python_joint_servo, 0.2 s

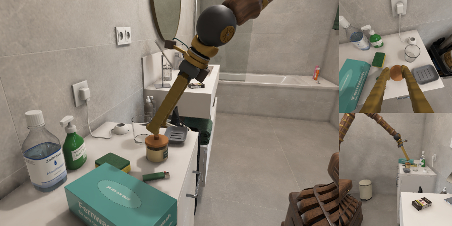R joints -26 26 100 -29 31 52, 911 356 97, 49 -3 -87, -6 -100 0, 44. Camera 720 930 367, 24 -90 -37, -97 -26 0
arm.servo_j([-0.461, 0.449, 1.752, -0.499, 0.539, 0.904])
arm.gripper.move(0.044)

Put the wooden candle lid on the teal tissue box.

arm.servo_j([-0.458, 0.449, 1.755, -0.511, 0.538, 0.915])
